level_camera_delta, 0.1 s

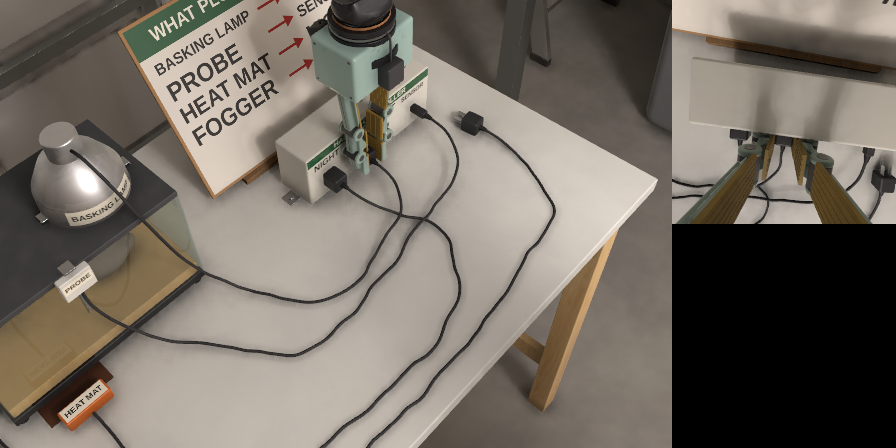R -1 888 827, 1 100 -1, 69 0 72, 26. Camera 943, -4 79 61, 100 6 0

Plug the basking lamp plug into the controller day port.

R498500502502500501487
